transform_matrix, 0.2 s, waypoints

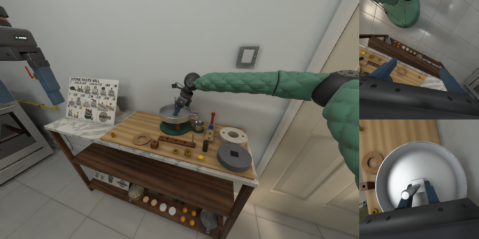R 794 67 112, 11 41 -91, 97 -25 0, 31. L 376 346 354, 0 0 -100, 0 100 0, 110. Camera 150 9 446, 86 5 -51, 6 -100 0
right matrix: 0.228 0.968 0.106 0.794 0.877 -0.252 0.410 0.067 0.423 0.000 -0.906 0.112; gripper: 0.031
left matrix: -1.000 0.000 -0.002 0.376 0.000 1.000 -0.001 0.346 0.002 -0.001 -1.000 0.354; gripper: 0.110

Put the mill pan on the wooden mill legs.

right matrix: 0.225 0.969 0.100 0.794 0.882 -0.246 0.403 0.067 0.415 -0.003 -0.910 0.112; gripper: 0.042
left matrix: -1.000 0.000 -0.001 0.376 0.000 1.000 0.000 0.346 0.001 0.000 -1.000 0.354
